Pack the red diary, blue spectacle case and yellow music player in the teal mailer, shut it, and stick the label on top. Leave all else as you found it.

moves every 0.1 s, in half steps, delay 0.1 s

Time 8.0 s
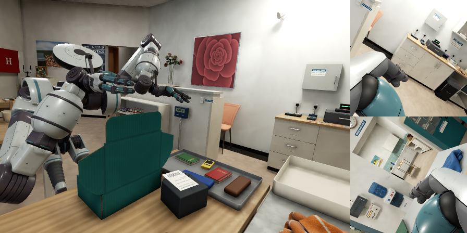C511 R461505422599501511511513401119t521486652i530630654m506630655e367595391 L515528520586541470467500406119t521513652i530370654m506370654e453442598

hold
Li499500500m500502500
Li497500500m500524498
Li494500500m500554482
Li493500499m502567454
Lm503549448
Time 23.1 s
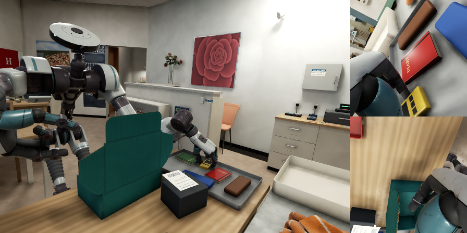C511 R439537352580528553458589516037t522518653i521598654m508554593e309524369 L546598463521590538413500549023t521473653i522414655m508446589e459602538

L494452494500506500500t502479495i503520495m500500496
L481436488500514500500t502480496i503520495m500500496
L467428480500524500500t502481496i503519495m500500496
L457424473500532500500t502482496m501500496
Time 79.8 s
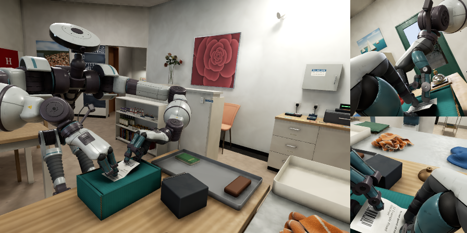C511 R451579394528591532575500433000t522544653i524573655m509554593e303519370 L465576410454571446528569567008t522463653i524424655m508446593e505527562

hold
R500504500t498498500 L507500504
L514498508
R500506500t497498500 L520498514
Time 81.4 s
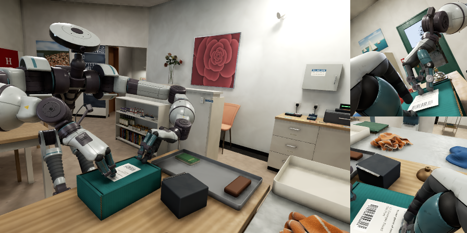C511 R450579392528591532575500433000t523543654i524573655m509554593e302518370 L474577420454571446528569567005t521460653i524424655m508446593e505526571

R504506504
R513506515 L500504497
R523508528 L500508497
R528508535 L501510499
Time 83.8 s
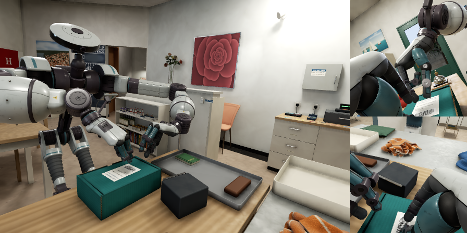C511 R457570406528591531575500433003t521541654i524574655m509555593e312518369 L475568428454571446528569567015t519469655i524422655m508446593e505520581

R430466458t501491500i499511500 L499448571t502503499i499489500
R431468457t500489500i498511500 L498450569501502501500t501508500i499489500
R431468457t500488500i499511500e417476512 L498450569t500510500i498489500
R431468457t500488500i499511500 L498450567t500511500i499489500
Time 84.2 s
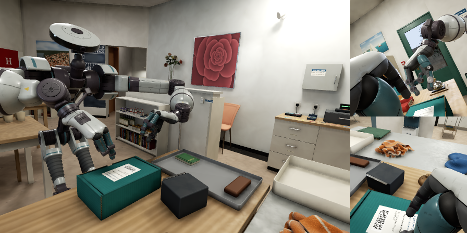C511 R443564397528591532575500433021t521529653i522587655m509555593e294515371 L474557443454571446528569567028t521475654i522409655m508446593e503513596

R430466458t500488500i499511500 L497460555t500511500i499489500
R430466458t500489500i499511500 L498472540t501512500i500489500
R432468455t500489500i500511500 L501486520t500512500i500489500
R432468455t500489500i500511500 Lt500512500i500489500
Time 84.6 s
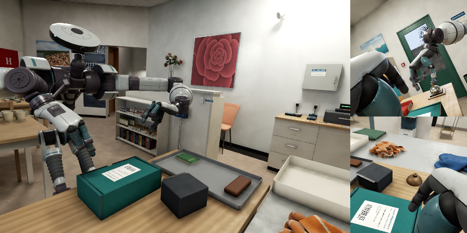C511 R430557390528591532575500433040t521517653i521599655m509555593e282513374 L474551451454571446528569567046t521487654i521396655m508446593e500511604

R434468457t500488500i500511500 Lt500511499i500489499
R434470459t500488500i500511500 Lt500511499i500489499
R445476468t500488500i500511500 Lt500511500i500493501
R461482477t500489500i500511500 Li500490500
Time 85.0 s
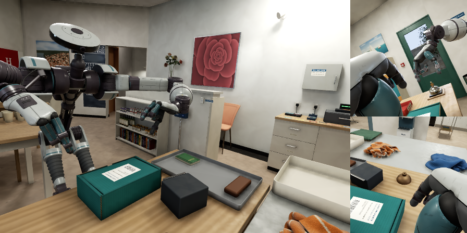C511 R415550381528591532575500433064t521500653i521615655m509555593e264511380 L474551451454571446528569567070t521503653i521380655m508446593e500510605

R481490488t500490500 Lt500510498i500490498
Rt500490499i500510498e496490502 Lt500507498
Rt500493498
hold
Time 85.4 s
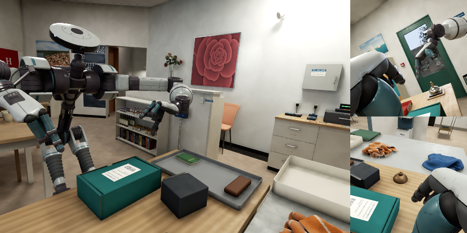C511 R413549379528591532575500434080t521489653i521625654m509555593e262511381 L474551451454571447528569567084t521512652i521371653m508446593e500510605

hold
hold
hold
hold
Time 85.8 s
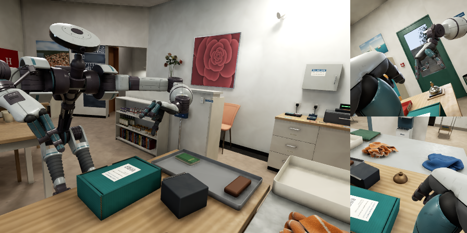C511 R413549379528591532575500434084t521486652i521627654m509555593e262510381 L474551451454571447528569567085t521513652i521370653m508446593e500510605

hold
hold
hold
hold
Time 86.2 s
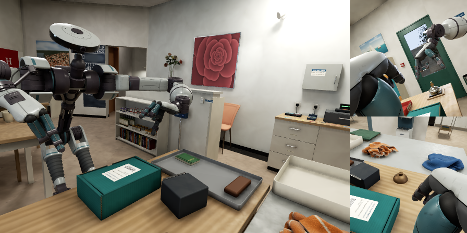C511 R413549379528591532575500434084t521486652i521627654m509555593e262510381 L474551451454571447528569567085t521513652i521370653m508446593e500510605

hold
hold
hold
hold
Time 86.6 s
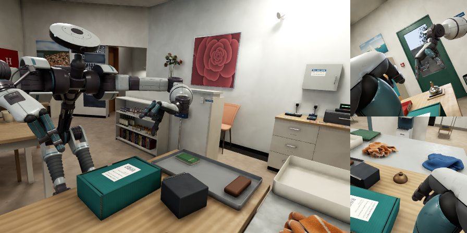C511 R413549379528591532575500434084t521486652i521627654m509555593e262510381 L474551451454571447528569567085t521513652i521370653m508446593e500510605

done
